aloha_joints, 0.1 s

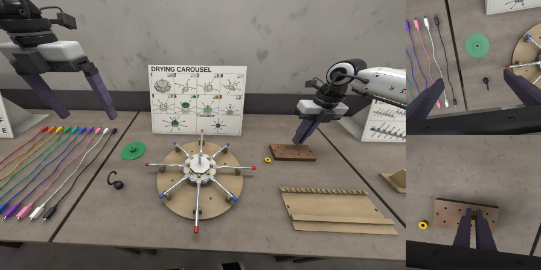R joints 101 61 -101 83 -84 89 -153, 501 -415 838, 0 0 -100, -11 -99 0, 9. L joints 123 45 -104 82 -69 103 -150, 492 289 1008, 0 0 -100, -11 -99 0, 128. Torso joints 248. Base. Camera 152 -6 1222, 73 -6 -68, -8 -100 0
[2.143, 0.790, -1.817, 1.437, -1.197, 1.793, -2.616, 1.00, 1.765, 1.072, -1.772, 1.447, -1.473, 1.549, -2.662, 0.07, 0.248, 0.000, 0.000, 0.000]

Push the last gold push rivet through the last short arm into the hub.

[2.143, 0.790, -1.817, 1.437, -1.197, 1.793, -2.616, 1.00, 1.791, 1.069, -1.756, 1.441, -1.465, 1.589, -2.690, 0.00, 0.248, 0.000, 0.000, 0.000]
